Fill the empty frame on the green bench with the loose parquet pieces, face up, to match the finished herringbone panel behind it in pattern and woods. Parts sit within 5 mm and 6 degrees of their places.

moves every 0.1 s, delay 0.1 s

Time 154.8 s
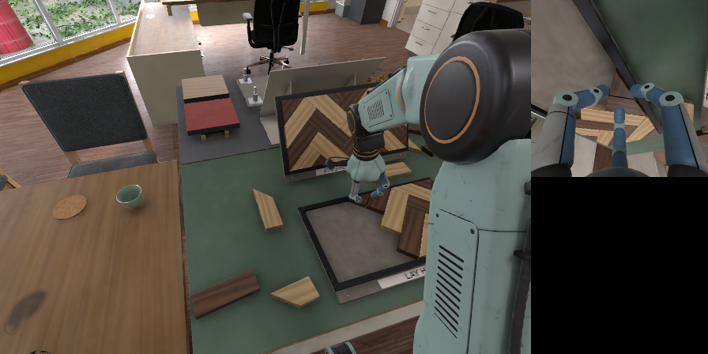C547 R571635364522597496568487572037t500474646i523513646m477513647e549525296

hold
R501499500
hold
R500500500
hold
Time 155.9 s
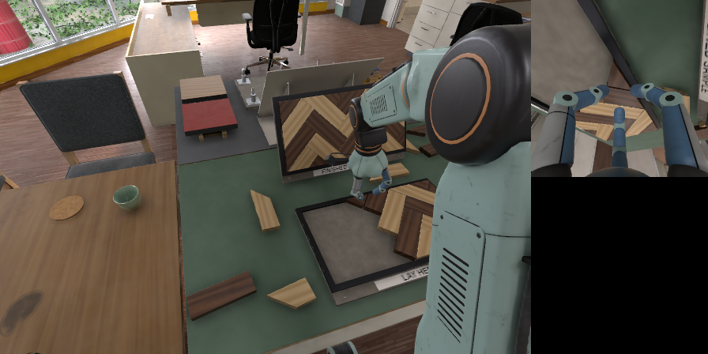C547 R571632364523597495568487572037t500474646i523513646m477513647e550524295

B502480499
B502478500
B502475500
B502472500
B502470499
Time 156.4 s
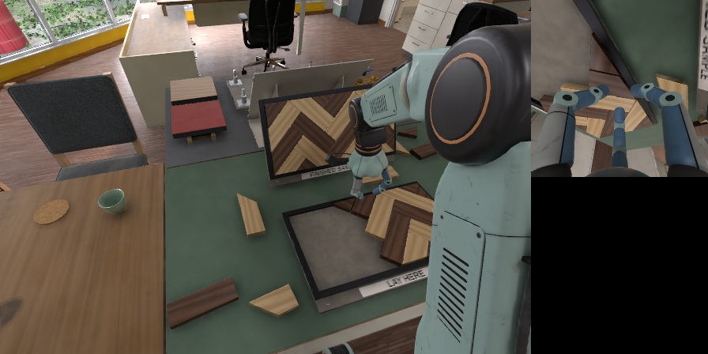C547 R571632364523597495568487572037t500474646i523513646m477513647e550524295

B502468499
B503467499
B503466500
B503464500
B503463499
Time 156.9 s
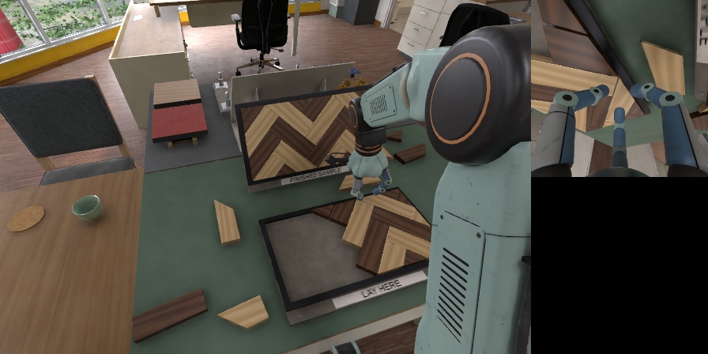C547 R571632364523597496568488572037t500474646i523513646m477513647e550524295

B503462499
B503461499
B503461500
B503461500
B502462499
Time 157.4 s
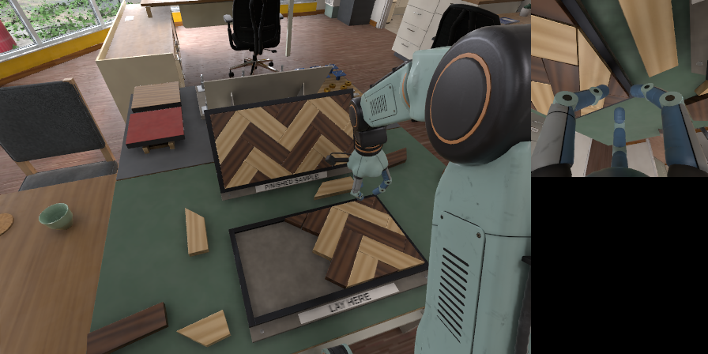C547 R571632364522597495568488572037t500474646i523513646m477513647e550524295

B502462499
B503463499
B503464499
B503465500
B503467500
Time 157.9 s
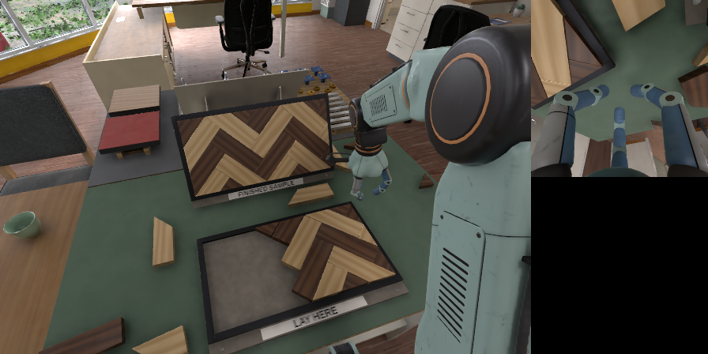C547 R571632364522597495568488572037t500474646i523513646m477513647e549524295

B502468499
B502470499
B502472500
B502475500
B502477500
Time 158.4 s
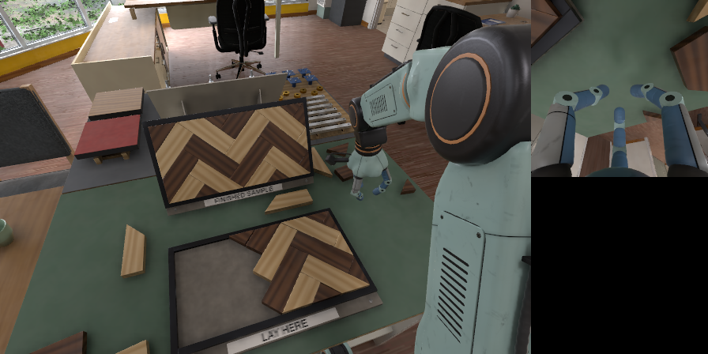C547 R571633364522597495568488572037t500474646i523513646m477513647e549524295

B502480499
B501483499
B501486500
B501488500
B501491500
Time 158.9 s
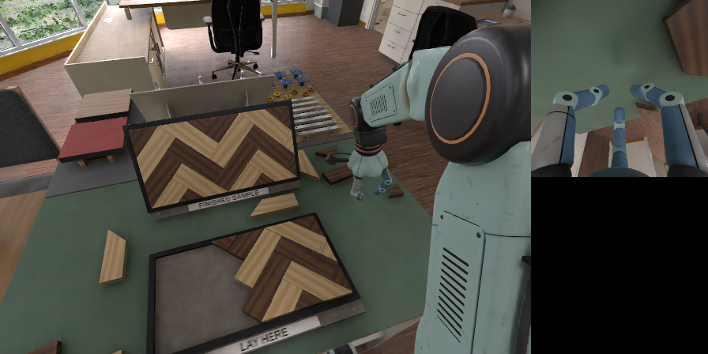C547 R571632364522597495568488572037t500474646i523513646m477513647e549524295

B500495500
hold
hold
hold
hold
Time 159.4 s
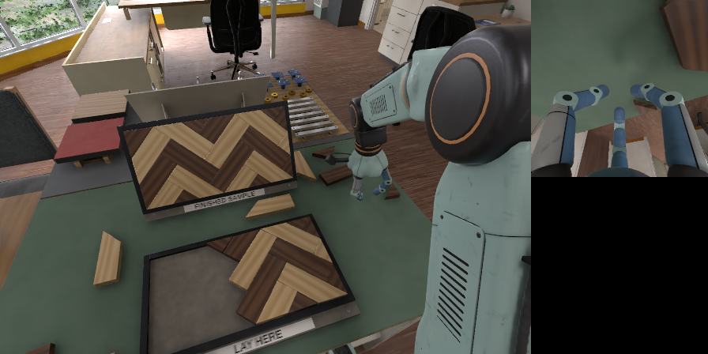C547 R571632364522597496568488572037t500474646i523513646m477513647e550524295

hold
R495499506500502501500t500493500i505503500m495503499
R490497513500504502500t500482500i516509500m485509499
R484496526500507503500t500474500i522513500m478513500
R479495537501511505500i518510500
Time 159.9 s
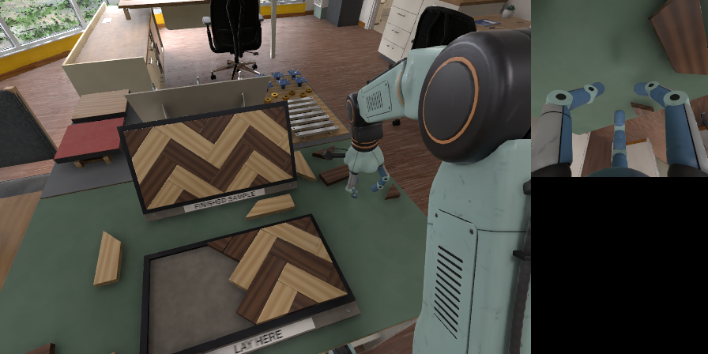C547 R568631368520598495572489569058t500462647i531518647m468518646e549525297

R477497545501512506500
R477500548502512506500t500497500
R476501548502512506500
R474501547502512507500
R469503543503513507500
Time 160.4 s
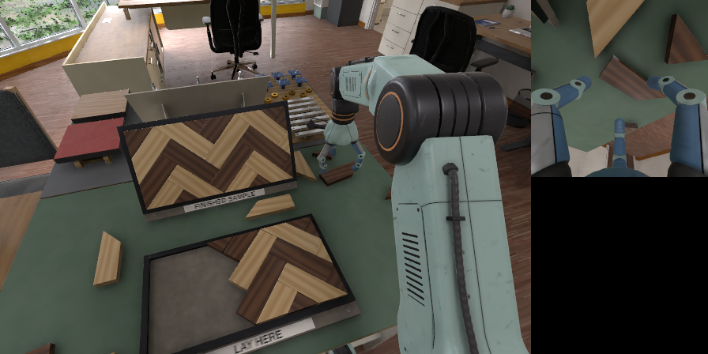C547 R555630393508599493586496550089t500447647i545526646m454527647e548541313

R463505538504513506500
R459512527504512505500
R461518516503510505500
R471516508502507504500
R482510502502505502500
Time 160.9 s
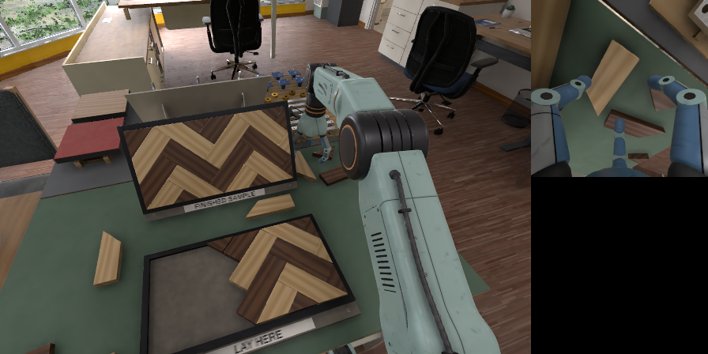C547 R537635409498600497595503532089t500447647i545526646m454527647e543560325

R491505500
hold
hold
hold
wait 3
R501505501500500501500t500505500i495497500m504497500
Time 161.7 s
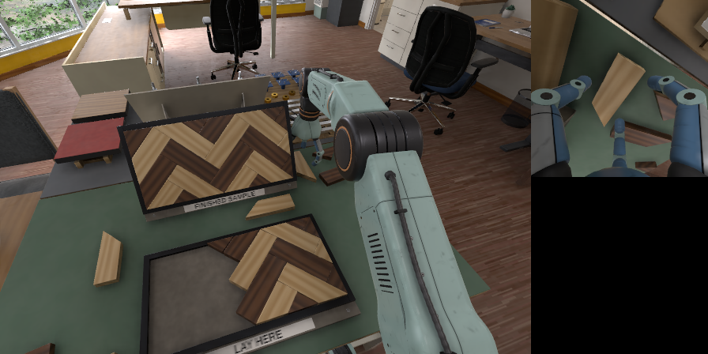C547 R532638409496600499596504528089t500447647i545526646m454527647e541560325

R502510501
R502512501t500505500m504497500
R501511501t500505500i496497500m504498500
R500509500t500505500i496498500m504498500
R500506500t500505500i496498500m504498500
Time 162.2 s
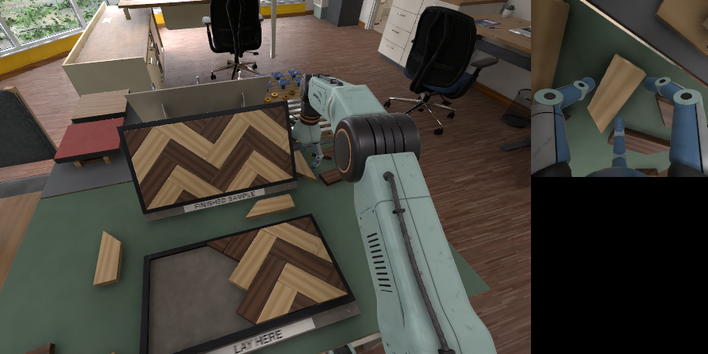C547 R533643410495600499596505528078t500453647i540523646m459524647e542562326

Rt500505500i496498500m504498500
Rt500505500i496498500m504498500
Rt500500499i496497500m504497500
Rt500499500i496497500m500499500
Ri496497500
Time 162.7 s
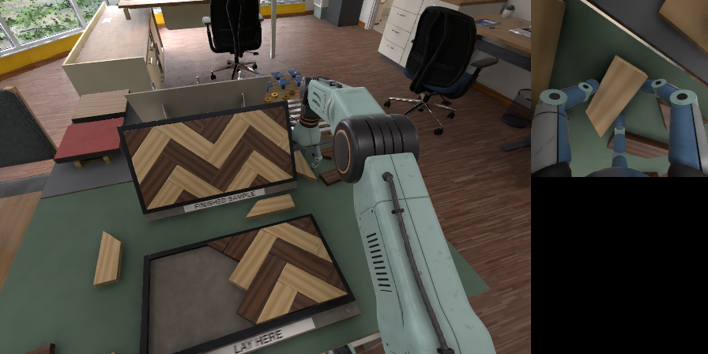C547 R533644410495600499596505528068t500458647i535521647m464521647e542562326

Rt500504499i498499499m503498499
Rt500507499i498498499m506497499
hold
Ri498497499m503497499
hold
Ri498496500m501496500
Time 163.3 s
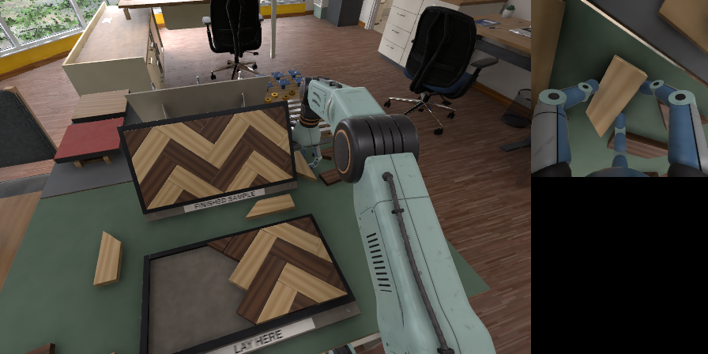C547 R533644410495600499596505528063t500458646i533520646m467521646e542562326

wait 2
R500492500
R501483500500499500500
R509474500500493501500
R519468499500484501500
R534470495499471501500t500505499i497497499m503497499
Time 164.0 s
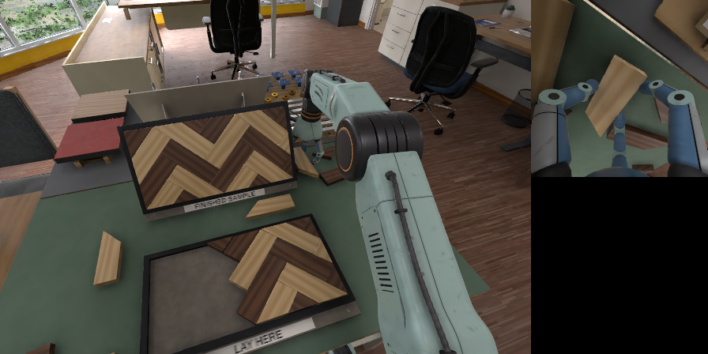C547 R534638410495600499595505532063t500458647i533520647m467520647e543560325

R543477488498460502500
R530486470498453502500
R506496452498451501500
R482498446497451500500
R466499448496451500500
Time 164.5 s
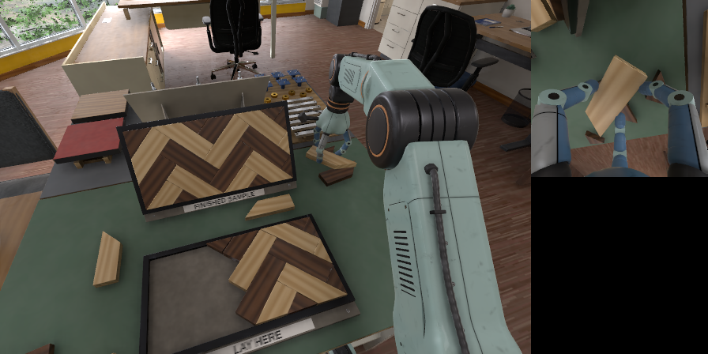C547 R548628400495600494555508583062t500458647i532520646m467520646e548545316

R458500452496450500500
R454500453496450500500
R452500454497451499500
R452499455497451499500
R452499456497451498500
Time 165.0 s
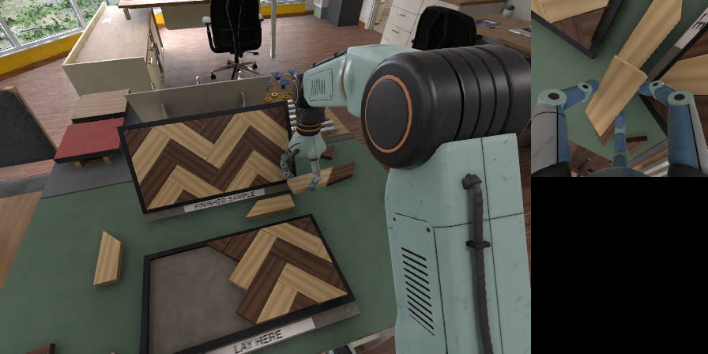C547 R526628370506599488457513589062t500458647i532520646m467520646e538529300

R452500457497452498500
R452500457498452498500
R452499456499451498500
R453499456499451497500i499496499
R453499455499451497500
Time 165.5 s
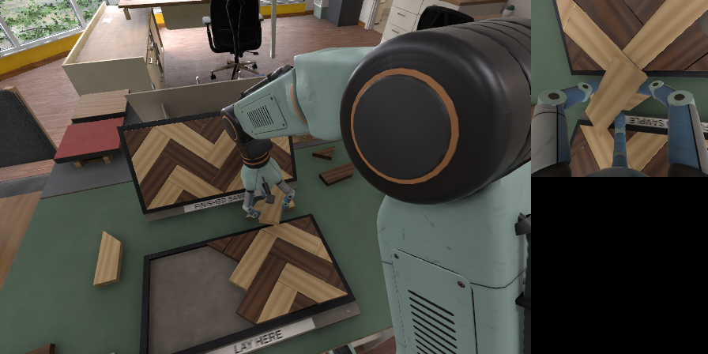C547 R500627347519598497403519518062t500458647i532520646m467520646e529521286

R454500455500452498500
R456501455501452498500
R461507457501455498500i497497499
R468514461500459499500
R478515472500470500500
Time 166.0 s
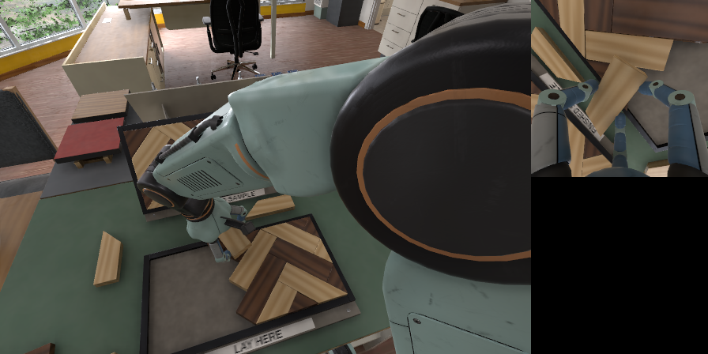C547 R478628325519597515423525441062t500458647i532520646m468520646e523517274

R488511483500482500500
R495506492500492500500
hold
hold
hold
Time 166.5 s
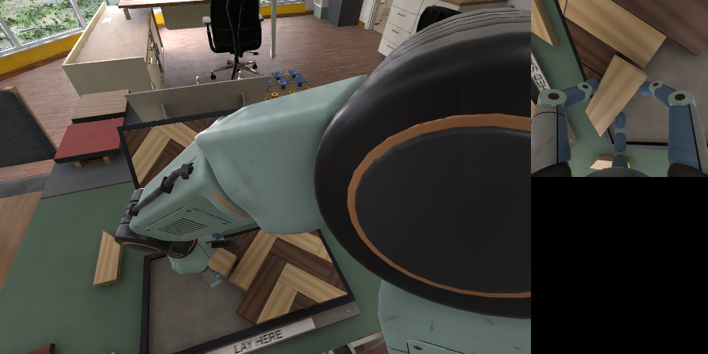C547 R469634314513597522453526415062t500458647i532520646m468520646e521517272

R500500500500500501500
hold
hold
R500504500500500501500
R500509499
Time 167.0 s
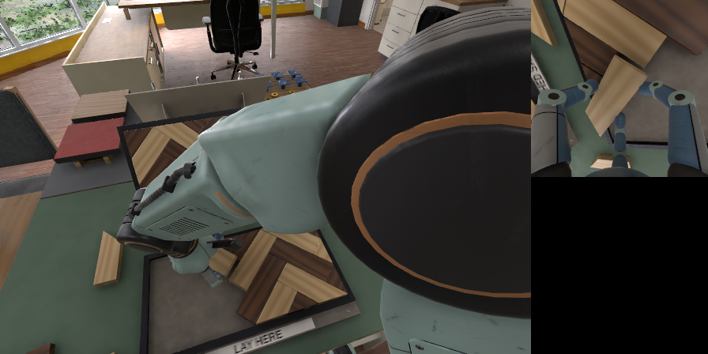C547 R469634314512597522453525415062t500458647i532520646m468520646e521517272

R500510499500500501500
R500510500
R500510500
R500510500
R501507501
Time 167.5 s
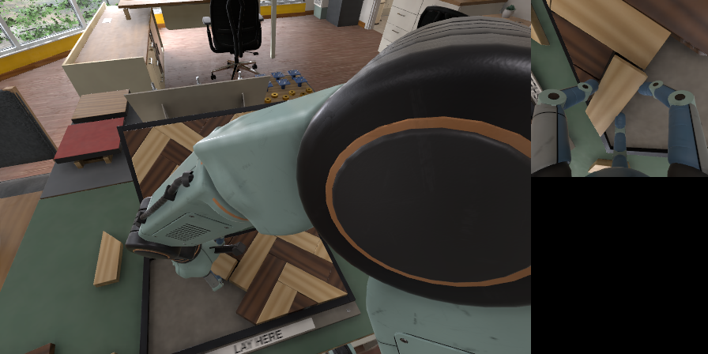C547 R469639314511597522453525415062t500458647i532520646m468520646e519518273

R502504501
R503502501
R503501502
hold
R500500500501500500500
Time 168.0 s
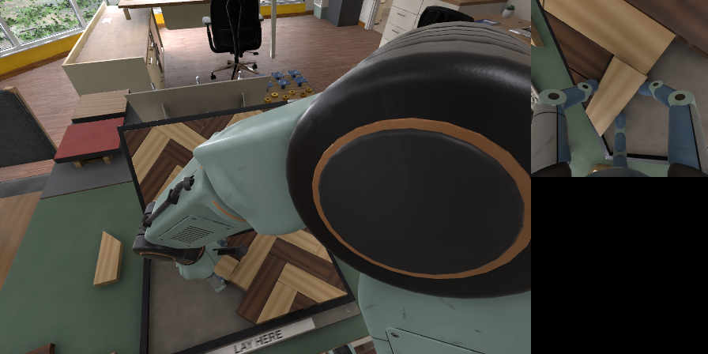C547 R470641315510597522453525415062t500458647i532520646m468520646e518519274

R500500500
hold
Rt500504500i499498500m502498500
Rt500501500i500499500m501499500
Rt500499500i501500500m499501500
Rt500497500i503502500m497501500
Rt500495500i505503500m495502500
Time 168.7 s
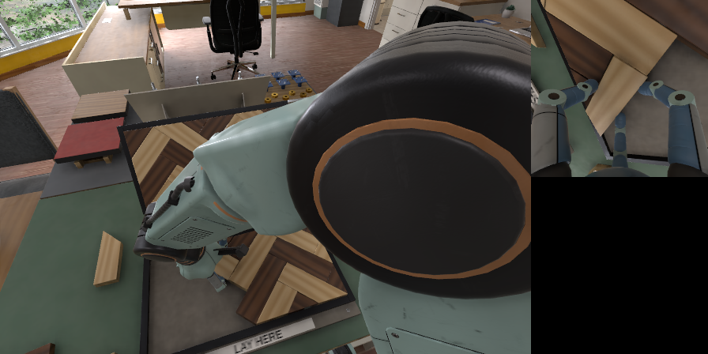C547 R470642315511597523453525416063t500457647i532520646m468520646e518519274

Rt500494500i508503500m493503500
Rt500498500
Ri504501501
R501500500m498500500
R504500501
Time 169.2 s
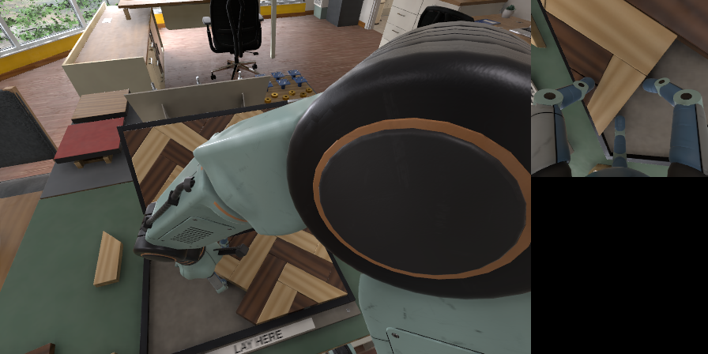C547 R470641315511597523453525416077t500452647i540523646m461524646e518519274

R505500502
R502497501
R498493499
R497488499
R498486499
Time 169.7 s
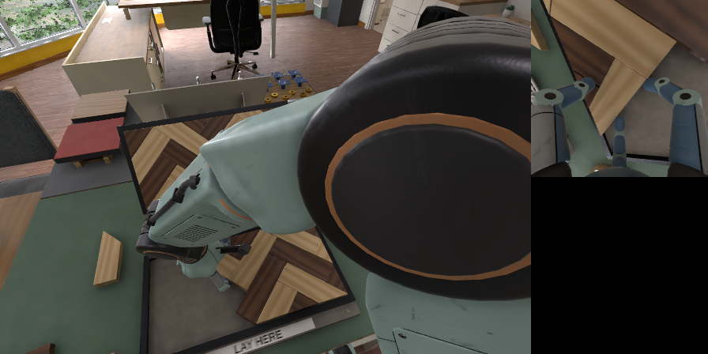C547 R471640315510597523453525416078t500453647i540524647m460523646e520518274

R499487500
R500489500
R500494500
hold
hold
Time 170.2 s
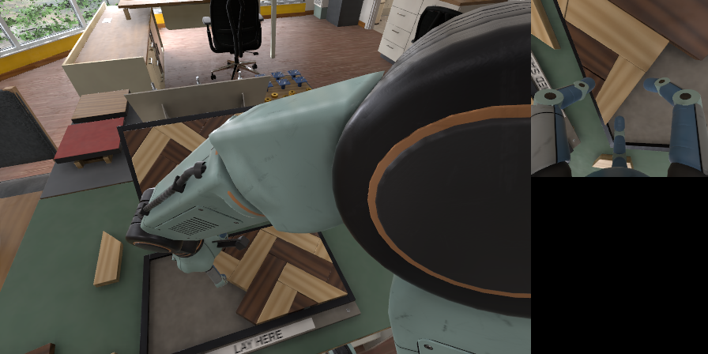C547 R471634315510597523453525416078t500453647i540524647m460523646e523516272

R492496496499497500500t500495500i506503500m494503500
R483492490499494500500
R469488481498490501500
R456486473497487501500t500498500i502501500
R448490468496485501500
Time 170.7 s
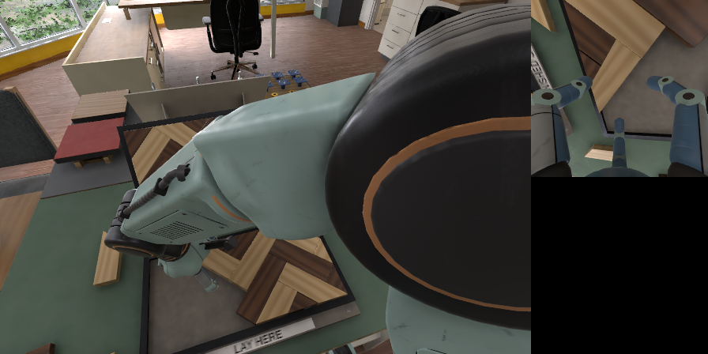C547 R463631311508597522460524411088t500448647i545526647m455526646e521517270

R445497466496484501500
R444501466496484501500
R444502467496484501500
R444502467496484501500
R443501466496483501500
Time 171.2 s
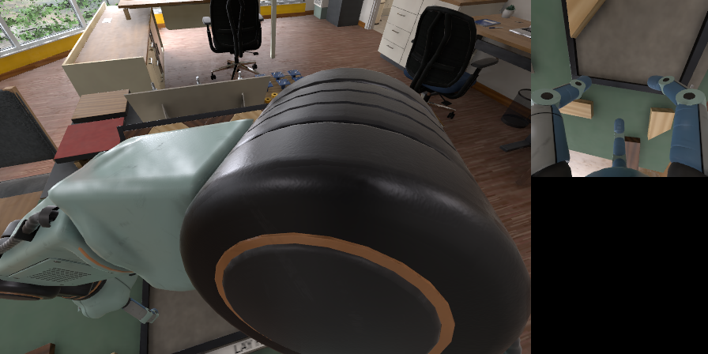C547 R433629293502599517488517402090t500447647i546527647m454526646e505523267

R444501466496483501500
R444502466496484501500
R444502467496484500500
R444504468496484500500
R449514470496485500500
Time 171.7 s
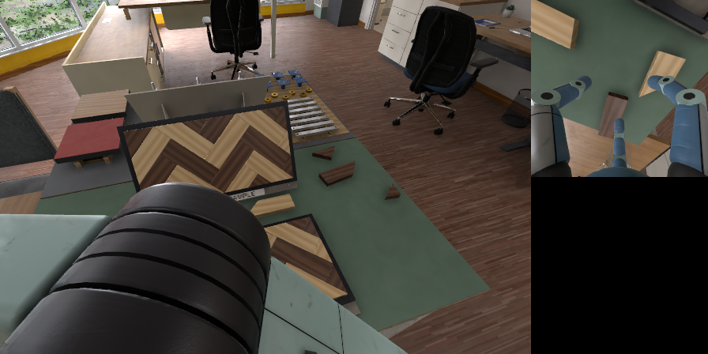C547 R402629274498600510519510402090t500447647i546527647m454526646e484538261

R456523474497486500500
R468522482498490500500
R480516489499494501500
R491508496
hold
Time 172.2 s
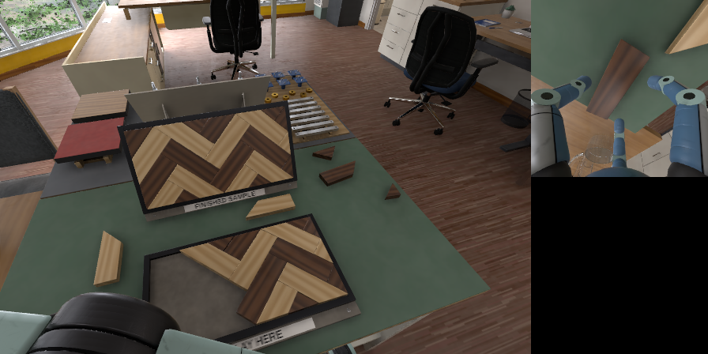C547 R381638262498600504540505409090t500447647i546527647m454526646e468560254

hold
hold
R500500500
hold
hold
R499505501500500499500t500505500i496498500m505498500
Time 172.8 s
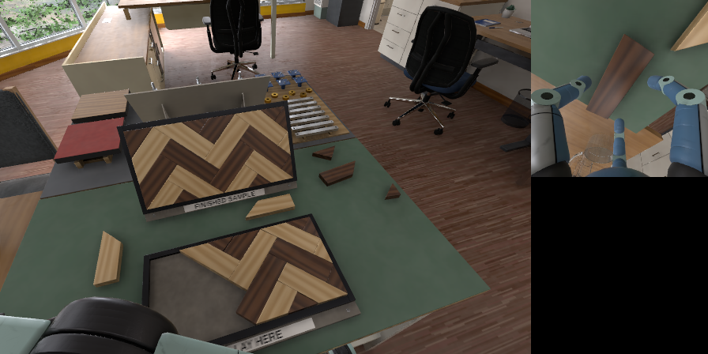C547 R380638261497600504540505409090t500447647i546527647m454526646e467560254

R499511502
R500513502500500499500t500505500i496498500m505498500
R500511501t500505500i496497500m504497500
R500509500t500505500i496497500m504497500
R500506499t500505500i496497500m504497500
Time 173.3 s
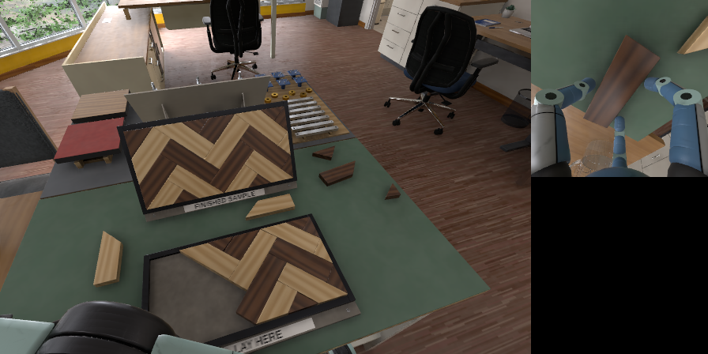C547 R380644262498600504540505409077t500454647i541524647m460523646e466563254

Rt500505500i496498500m504498500
R500500500t500505500i495498500m504498500
Rt500501500i495498500m504498500
Ri500499500m504497500
Rm504497500
Rm504497500
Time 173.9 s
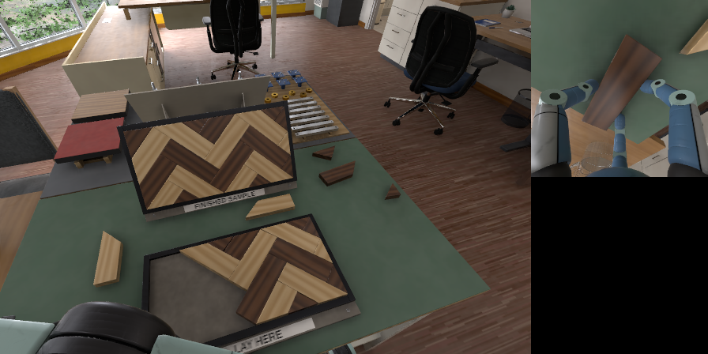C547 R380645262498600504540505409067t500458647i536521647m466521647e466564254

Rm504497500
Rm504496500
Rm504496500
Rm501498500
Rt500505499i495497499m504496499
Rt500506499i494497499m505496498
hold
Rt500506499
R500499500i499497499m503495499
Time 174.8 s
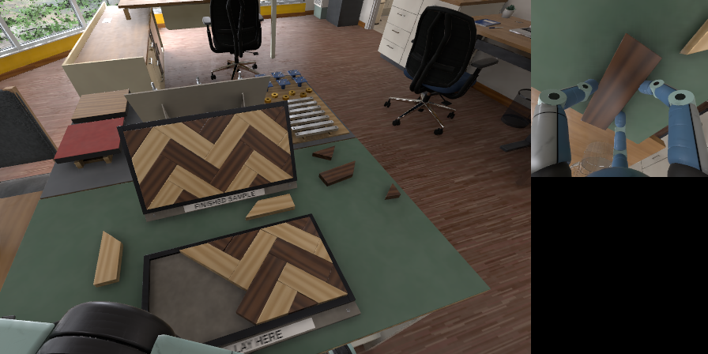C547 R380645262498600504540505409061t500458647i533520646m470519646e466564254

R500493500m502495499
R501484501
R508475504500503500500
R519469508501506500500
R535470516502511501500
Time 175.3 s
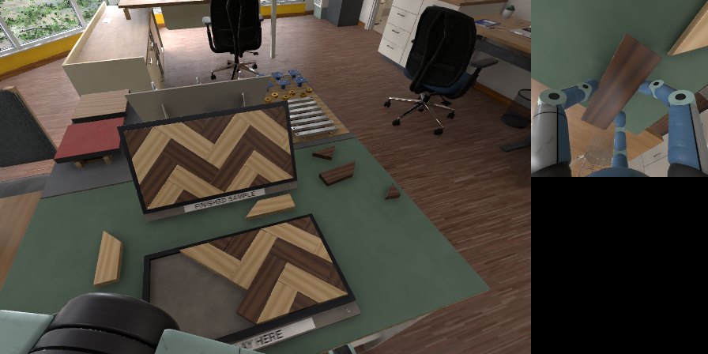C547 R383637263498600505537505407061t500458647i533520646m470519646e468560255

R550478522503516501500
R560487527504518500500
R563495529504519500500i500497500m501495499
R562499528504518500500
R564499529505519499500
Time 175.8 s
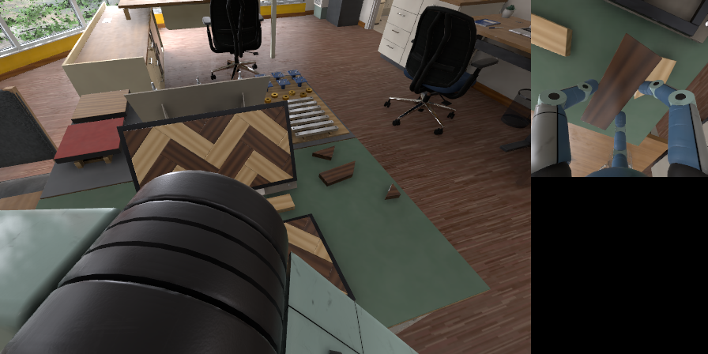C547 R412629276498599512507512401061t500458647i533520646m470519646e489533261

R564499529505519498500
R564500529504519498500
R562500529504519498500
R562501529504519498500
R558507527504518497500
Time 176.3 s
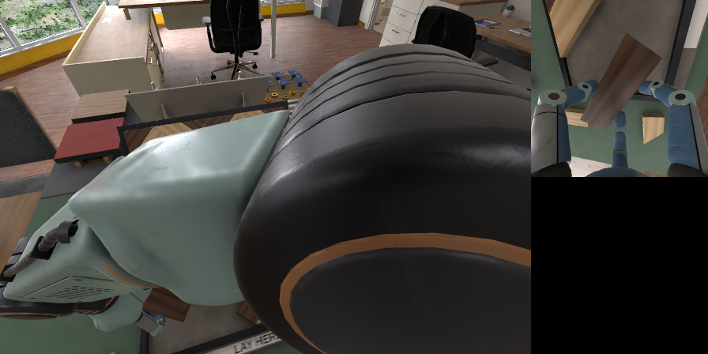C547 R447629292505598519473520406061t500458647i533520646m470519646e512519266

R549513523504516497500
R535513517503512498500
R521510511502507498500
R510505505
hold
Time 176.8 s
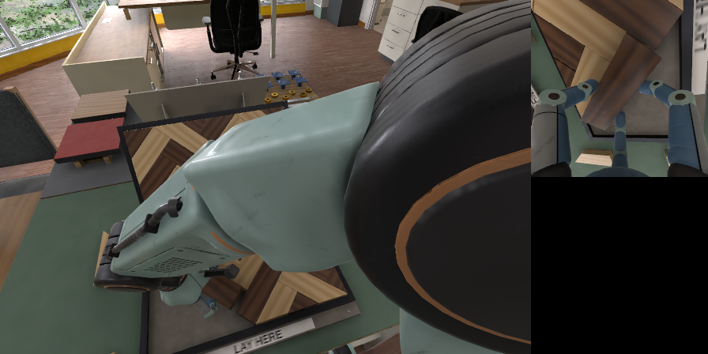C547 R468634301512597522453525415061t500458647i533520646m470519646e522515268

hold
R500500500
hold
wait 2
R499504500
R499508500
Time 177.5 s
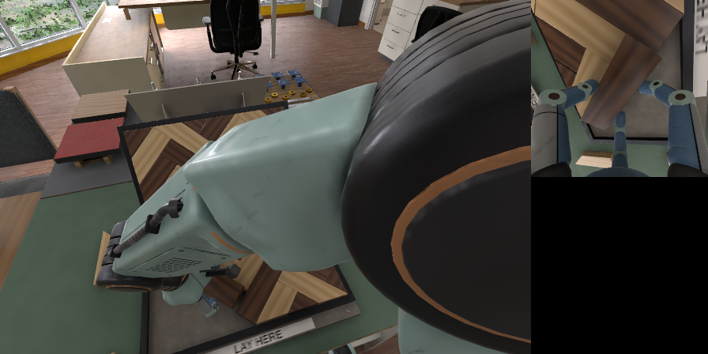C547 R468634301513597522454525415061t500458647i533520646m470519646e522516268

R500509500500500499500
R500509499
R500510499
R500510500
R501507501
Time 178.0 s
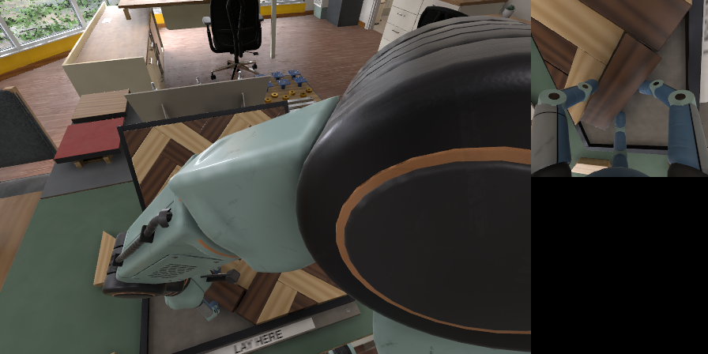C547 R468639301514597522454526415061t500458647i533520646m470519646e518517269

R502504501
R502502500
R502501500
hold
hold
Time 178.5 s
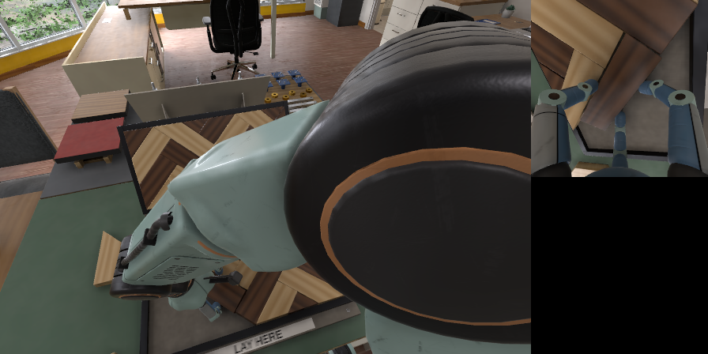C547 R469642301514597522454526415061t500458647i533520646m470519646e517518270

hold
Rt500503500i500498500m501497500
R500500501t500501500i499500500m500500501
Rt500498500i502501500m498501500
Rt500496500i504502500m496502500
Rt500494500i508503500m490505500
Rt500496499m490504500
